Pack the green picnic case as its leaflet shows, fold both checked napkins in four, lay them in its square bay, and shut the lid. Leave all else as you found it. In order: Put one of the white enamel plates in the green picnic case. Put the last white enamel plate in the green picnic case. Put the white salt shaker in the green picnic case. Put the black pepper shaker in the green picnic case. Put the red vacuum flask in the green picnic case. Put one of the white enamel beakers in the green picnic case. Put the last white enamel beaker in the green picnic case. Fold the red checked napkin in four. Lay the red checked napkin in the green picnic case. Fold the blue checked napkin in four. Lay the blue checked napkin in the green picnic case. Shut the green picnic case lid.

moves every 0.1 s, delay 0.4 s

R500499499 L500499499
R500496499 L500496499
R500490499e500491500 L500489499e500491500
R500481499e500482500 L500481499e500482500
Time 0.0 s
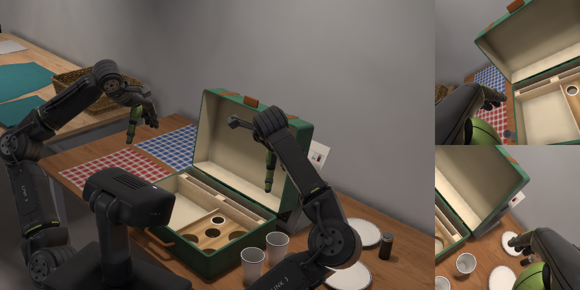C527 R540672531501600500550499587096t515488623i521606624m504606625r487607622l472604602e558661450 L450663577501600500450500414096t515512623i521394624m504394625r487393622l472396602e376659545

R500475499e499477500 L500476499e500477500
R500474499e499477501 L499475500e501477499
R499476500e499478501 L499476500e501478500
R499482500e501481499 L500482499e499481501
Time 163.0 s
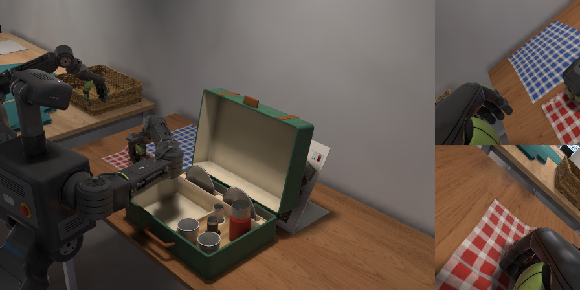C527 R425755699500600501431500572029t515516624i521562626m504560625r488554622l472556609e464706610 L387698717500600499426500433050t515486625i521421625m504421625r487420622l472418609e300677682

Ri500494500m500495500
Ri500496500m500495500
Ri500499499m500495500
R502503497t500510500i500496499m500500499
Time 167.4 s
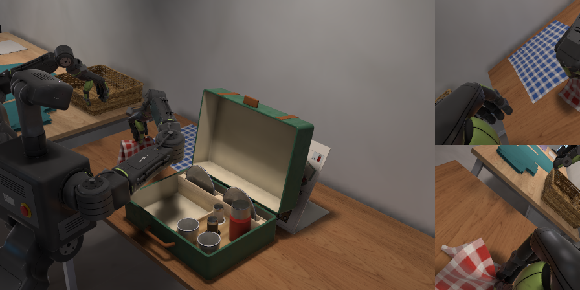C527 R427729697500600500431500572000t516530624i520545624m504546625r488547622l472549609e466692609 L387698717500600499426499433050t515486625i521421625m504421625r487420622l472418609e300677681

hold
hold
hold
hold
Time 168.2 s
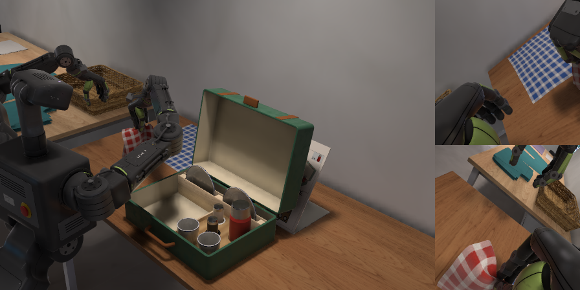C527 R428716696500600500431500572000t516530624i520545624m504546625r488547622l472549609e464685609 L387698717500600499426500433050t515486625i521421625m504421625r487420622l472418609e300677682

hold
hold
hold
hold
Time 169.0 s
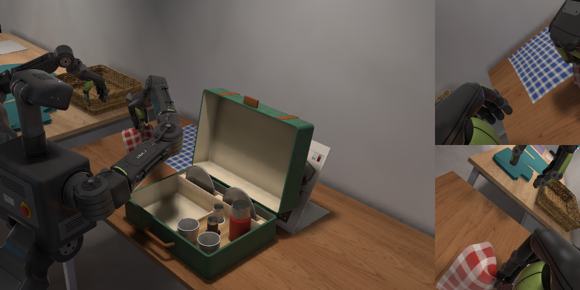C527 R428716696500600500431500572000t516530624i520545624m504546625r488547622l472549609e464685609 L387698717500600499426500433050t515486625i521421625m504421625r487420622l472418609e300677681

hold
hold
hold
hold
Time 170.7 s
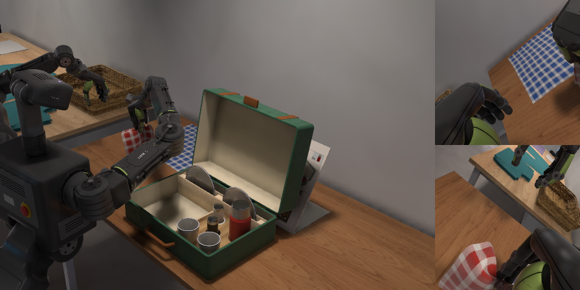C527 R428716693500600500431501572000t516530624i520545624m504546625r488547622l472549609e466686608 L387698717500600499426500433050t515486625i521421625m504421625r487420622l472418609e300677681

R507502450
R507502451499501500500
R508502451
R508502451
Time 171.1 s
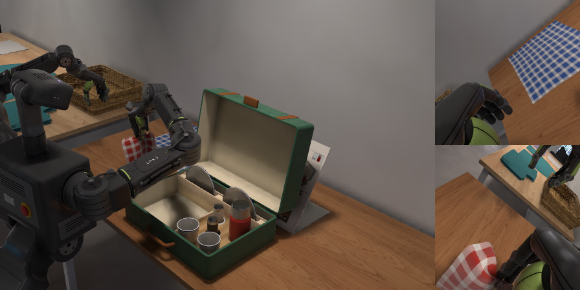C527 R431717677501600500431500572000t516530624i520545624m504546625r488547622l472549609e479687597 L387698717500600499426500433050t515486625i521421625m504421625r487420622l472418609e300677682

R509502452
R510503454499500501500
R514507457
R518511461e510507458
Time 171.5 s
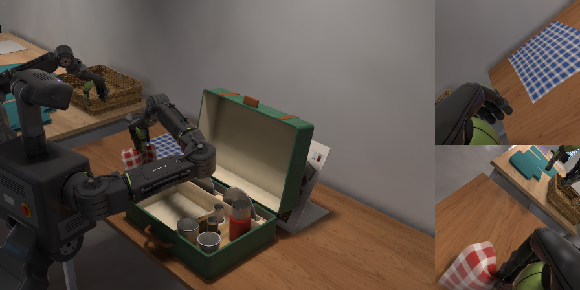C527 R434718656501600500432500573000t516530624i520545624m504546625r488547622l472549609e490687580 L387698717500600499426500433050t515486625i521421625m504421625r487420622l472418609e300677682

R523513465500500500500
R526515469
R526518471
R523520474
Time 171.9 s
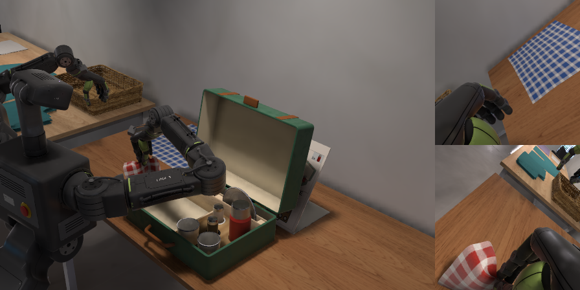C527 R439721637500600500432500573000t516530624i520545624m504546625r488547622l472549609e497690562 L387698717500600499426500433050t515486625i521421625m504421625r487420622l472418609e300677682

R521522477
R518524480
R517524481
R517523481
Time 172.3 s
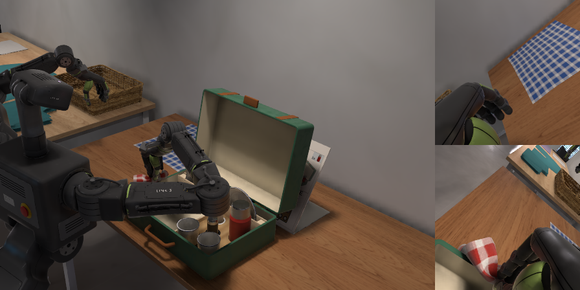C527 R449728624500600501432500573000t516530624i520545624m504546625r488547622l472549609e499695544 L387698717500600499426500433050t515486625i521421625m504421625r487420622l472418609e300677682

R518521480
R518519479
R518514479
R518510479
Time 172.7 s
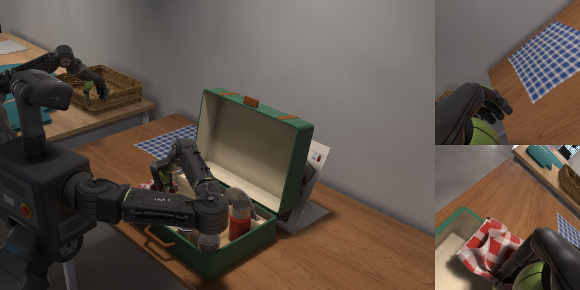C527 R457739616500600500432500573000t516530624i520545624m504546625r488547622l472549609e498700530 L387698717500600499426500433050t515486625i521421625m504421625r487420622l472418609e300677682

R518506480
R518504480
R517502481
R515502483
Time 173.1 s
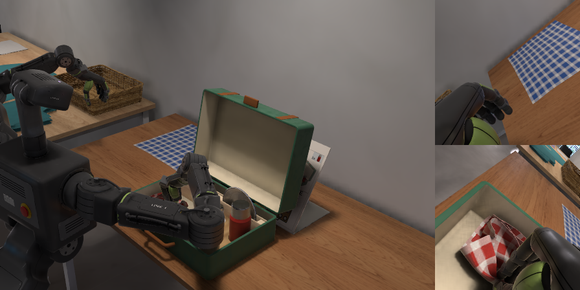C527 R465746607500600500432500573000t516530624i520545624m504546625r488547622l472549609e495702519 L387698716500600499426500433050t515486625i521421625m504421625r487420622l472418609e300677682

R511501487
R508501491
R504500496
hold
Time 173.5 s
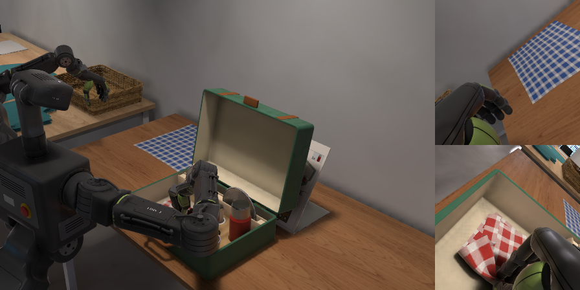C527 R473749599500600500432500573000t516530624i520545624m504546625r488547622l472549609e491701510 L387698716500600500426500433050t515486625i521421625m504421625r487420622l472418609e300677682

hold
hold
hold
R499499501
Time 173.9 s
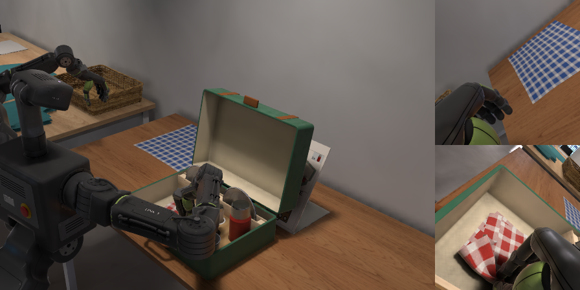C527 R476749596500600500432500573000t516530624i520545624m504546625r488547622l472549609e489700506 L387698716500600500426500433050t515486625i521421625m504421625r487420622l472418609e300677682

hold
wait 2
Rt500516495i500495498m500498499r499502500l500502500
Rt500509498i500505501m500507500r499508500l499507501
Rt499500500i500517502m500517501r500517500l499514501
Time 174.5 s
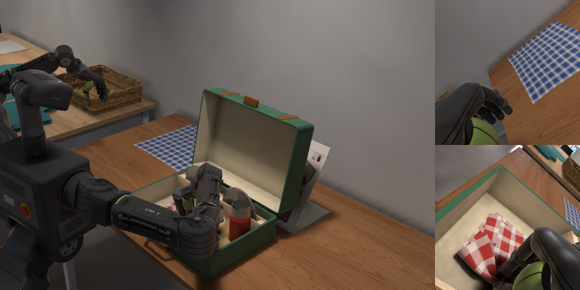C527 R476749596500600500432500573000t516530624i520545624m504546625r488547622l472549609e489700506 L387698716500600500426500433050t515486625i521421625m504421625r487420622l472418609e300677682

Rt499496500i500519501m500515500r500513500l500515500
Rt499493500i500517500m500513500r501508499
Rt500496500i500509499r500506500l501507499
Ri500502500
hold
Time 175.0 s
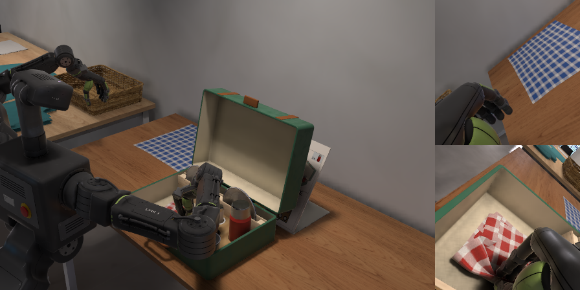C527 R476749596500600500432500573004t516533624i521551626m504554625r487556622l471556610e489700506 L387698716500600500426500433050t515486625i521421625m504421625r487420622l472418609e300677682

hold
hold
R500492500
R499483500500501500500
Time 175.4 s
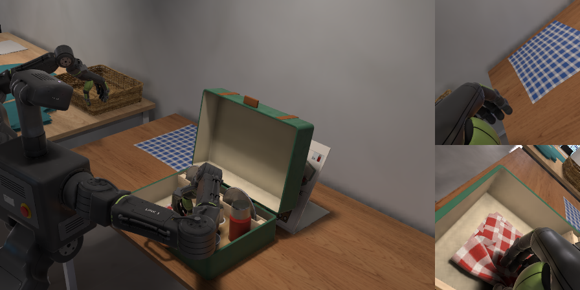C527 R476749596500600500432500573024t515527624i521567625m504566625r488565621l472568609e489700506 L387698716500600500426500433050t515486625i521421625m504421625r487420622l472418609e300677682

R498472504500504500500
R495464509500508500500
R491460519500516500500e507494513
R487459529500525500500e510491521 Le500499500
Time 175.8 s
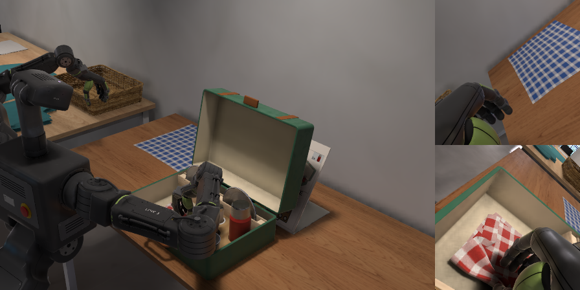C527 R476747596500600500432500573024t515527624i521566626m504567625r487567622l472569609e489700506 L387698716500600500426500433050t515486625i521421625m504421625r487420622l472418609e300677682

R484460537500531500500e513489531
R483461540500534500500e515487540
R482461541500536500500e514481552
R481461541500537501500e510473559
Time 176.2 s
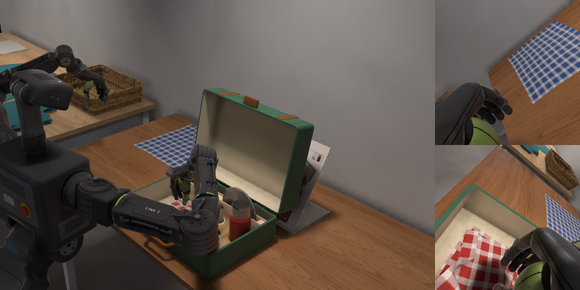C527 R473732602500600500446500584024t515527624i521566625m504567625r487567622l472569609e491699509 L387698716500600500426500433050t515486625i521421625m504421625r487420622l472418609e300677682

R482462541500536501500e503465564
R482461541500536500500
R482463539500535500500
R483466535500532500500
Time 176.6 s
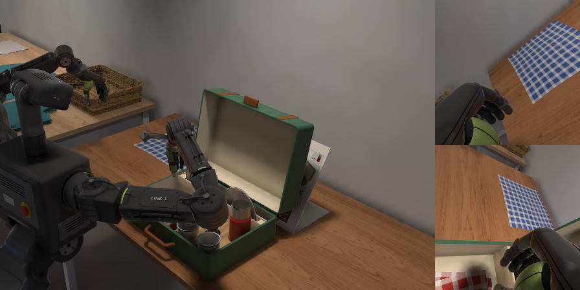C527 R466715620500600500494500600024t515527624i521566625m504567625r487567622l472569609e497692527 L387698716500600500426499433050t515486625i521421625m504421625r487420622l472418609e300677682

R488474526501524500500
R492482517501516499500
R497491507500508500500
R499497501500503500500
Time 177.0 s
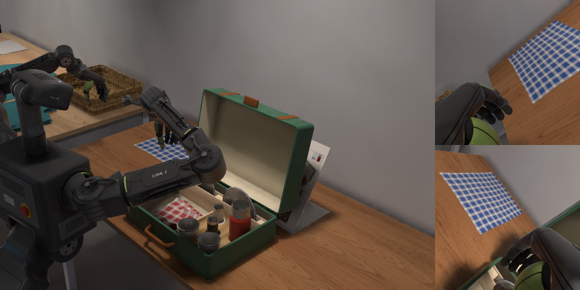C527 R459699637499600499544501590024t515527624i521566625m504567625r487567622l472569609e495676554 L387698717500600500426499433050t515486625i521421625m504421625r487420622l472418609e300677682

hold
hold
hold
hold
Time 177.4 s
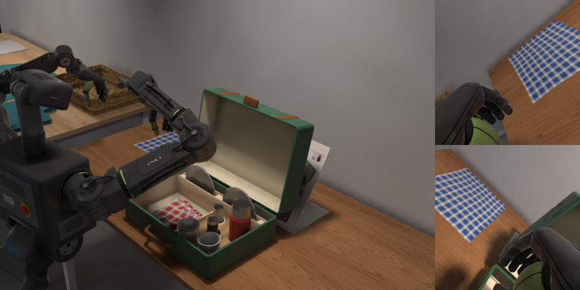C527 R456693644500600500562500579024t515527624i521566625m504567625r487567622l472569609e489667568 L387698717500600499426500433050t515486625i521421625m504421625r487420622l472418609e300677682

R501499498
R501499497
hold
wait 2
R501498499 L500497499
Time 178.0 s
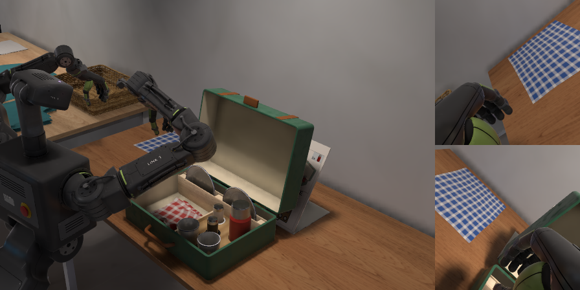C527 R456693644500600500562500579024t515527624i521566625m504567625r487567622l472569609e489667568 L387698717500600499426500433050t515486625i521421625m504421625r487420622l472418609e300677681

R501493499e500493499 L500493499e500494500
R500486498e500486499 L500486498e500487500
R500480498e500481500 L500479498e500481500
R500476498e500479500 L500475498e501478500
R500474499e499477500 L501473499e502477500
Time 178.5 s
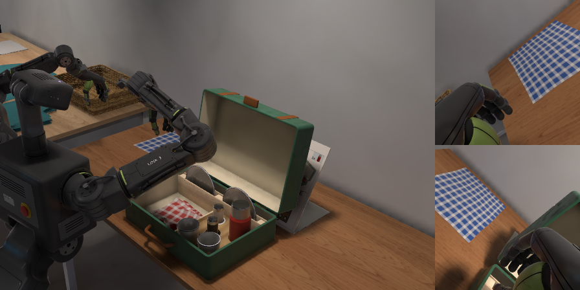C527 R456693644500600500562500579024t515527624i521566625m504567625r487567622l472569609e489667568 L387698717500600499426499433050t515486625i521421625m504421625r487420622l472418609e300677682

R500477499e499479500 L501476499e501479500
R500480499e500482500 L500480498e500482500
R500482498e501483500 L500482498e500483500
R500481498e501482500 L500480499e500482501
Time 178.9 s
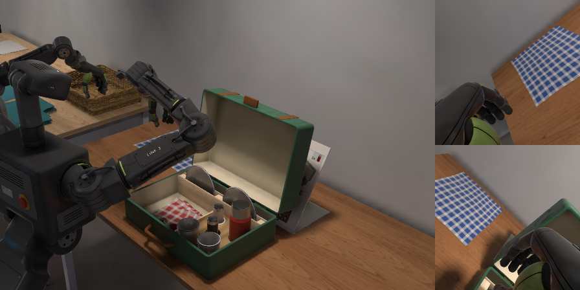C527 R456684644500600500562500579024t515527624i521566626m504567625r487567622l472569609e489660568 L387689717500600499426500433050t515486625i521421625m504421625r487420622l472418609e300670681

R500479498e501480500 L500478499e500480500
R500478498e500479500 L500478498e500479500
R500478498e500479500 L500478498e500479500
R500479499e500480500 L500478498e500479500
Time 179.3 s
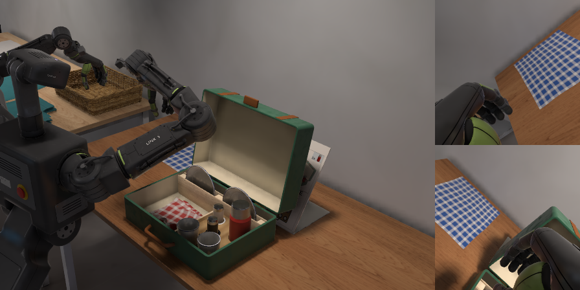C527 R456675644500600500562500579024t515527624i521566625m504567625r487567622l472569609e488651568 L387680717500600499426500433050t515486625i521421625m504421625r487420622l472418609e301661681

R500480499e500481500 L500479498e500480500
R500481498e501482500 L500481498e500481500
R501480498e501481500 L500480499e500481501
R501482498e501481500 L500482499e499480500
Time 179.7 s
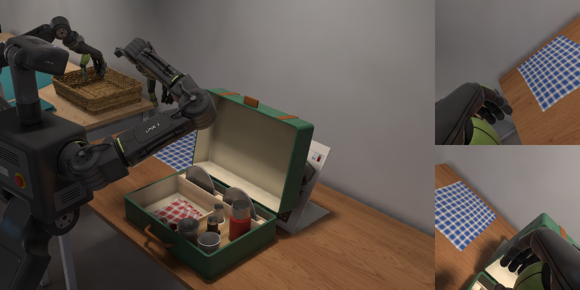C527 R456667644500600500562500579024t515527624i521566625m504567625r487567622l472569609e489642568 L387672717500600499426500433050t515486625i521421625m504421625r487420622l472418609e301652682

R500488498e501485500 L500487498e499485500
hold
hold
hold
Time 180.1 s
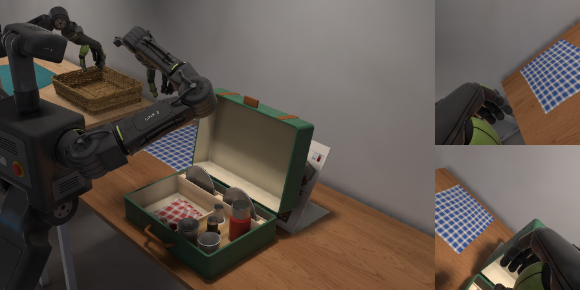C527 R456658644500600500562500579024t515527624i521566626m504567625r487567622l472569609e489633568 L387663717500600500426500433050t515486625i521421625m504421625r487420622l472418609e300644682

R500497499
hold
B500501500
B503506497
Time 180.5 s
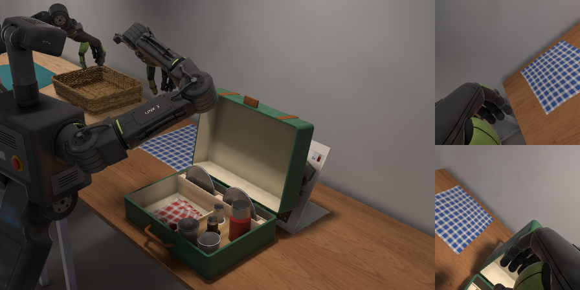C527 R456656644500600500562500579024t515527624i521566626m504567625r487567622l472569609e489630568 L387661717500600499426499433050t515486625i521421625m504421625r487420622l472418609e300640681

B507517491
B512529485
B517539480
B521547477
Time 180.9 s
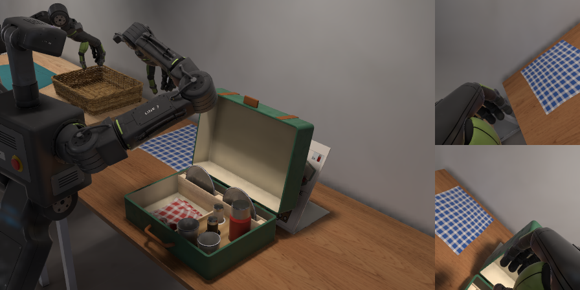C527 R456656644500600500562500579024t515527624i521566625m504567625r487567622l472569609e489630568 L387661717500600499426500433050t515486625i521421625m504421625r487420622l472418609e300640682

B523553474
L500499500 B524555473
B524553473
B522549475
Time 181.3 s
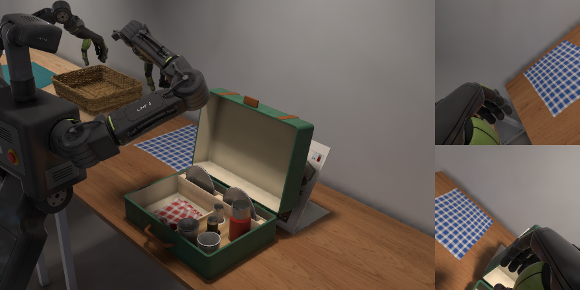C527 R454656650500600500565500576024t515527624i521566625m504567625r487567622l472569609e483630574 L388660725500600500423500436050t515486625i521421625m504421625r487420622l472418609e299640695

L502497495501500500500 B519543478
B514534483
B510524488
B505512494
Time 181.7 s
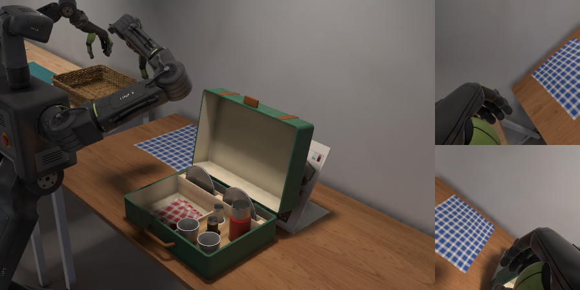C527 R447656669500600500571500570024t515527624i521566626m504567625r487567622l472569609e471630587 L388661750500600499418499443050t515486625i521421625m504421625r487420622l472418609e298640722

hold
hold
hold
hold
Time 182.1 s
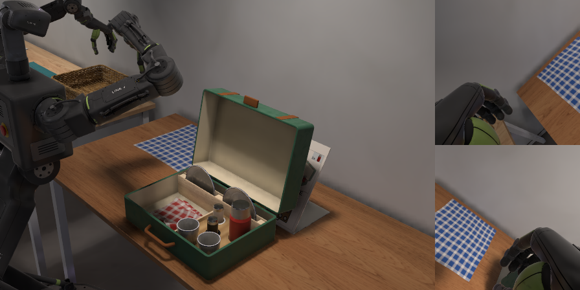C527 R445656678500600500575500567024t515527624i521566625m504567625r487567622l472569609e465630595 L390661762500600500415500447050t515486625i521421625m504421625r487420622l472418609e298640741

hold
hold
L499499499
hold
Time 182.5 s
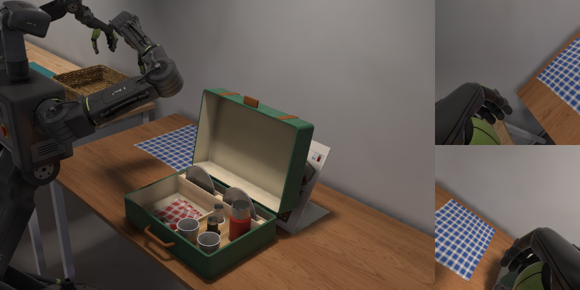C527 R445656676500600500575500567024t515527624i521566626m504567625r487567622l472569609e464630596 L391660760500600500415500447050t515486625i521421625m504421625r487420622l472418609e298640742

hold
R504506502t500497500i500503500m500503500r500503500l500503500 L506505498
R509515508t500487500i500513500m500513500r500511500l500513500 L513514499500499500500
R517528516r500512500 L524526500500498500500
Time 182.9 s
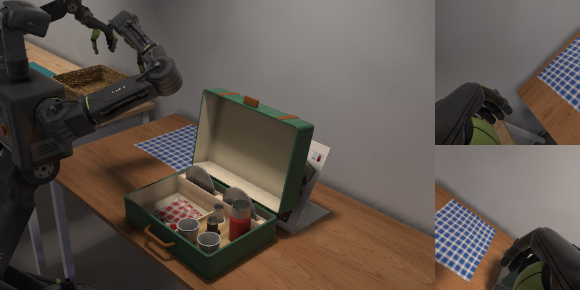C527 R445656678500600500575500567024t515527624i521566626m504567625r487567622l472569609e464630597 L390661762500600500415500447050t515486625i521421625m504421625r487420622l472418609e298640742

R524538521 L533534499500497500500
R528544524 L538541499500497500500
R529547524 L540543499501496500500e532505506
R529547525 L539543499501496499500e536507505
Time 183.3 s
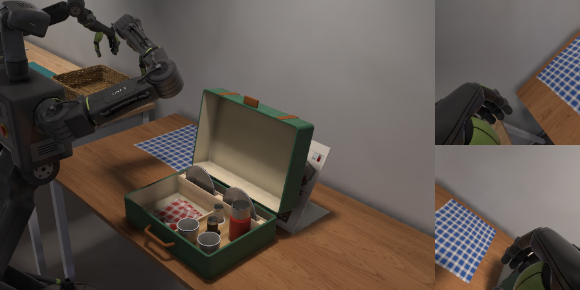C527 R447660680500600500575500567040t515519624i521574626m504575625r487574622l472577609e465632597 L394665761500600500416500446050t515486625i521421625m504421625r487420622l472418609e300640742

R528546525 L539542498501497499500e538508503
R528547526e500524516 L539544499501497499500
R529547526e499525516 L540543499501496499500
R529547526e497526519 L540543499500496499500
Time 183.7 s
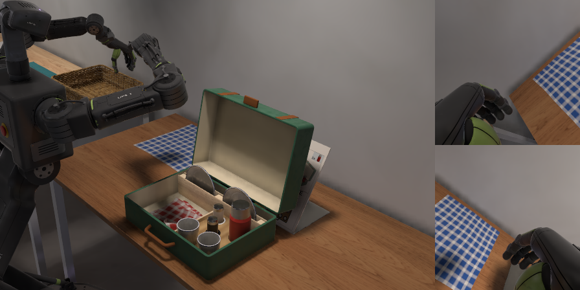C527 R460680691500600499574501567050t515514624i521579626m504580625r487580622l472582609e467642602 L410683761499600500418499442050t515486625i521421625m504421625r487420622l472418609e312643745

R529548526e494525523 L540544499500497500500
R529547527 L540544500501497500500
R528547526 L538544500501496499500
R526545523 L535542499501496499500
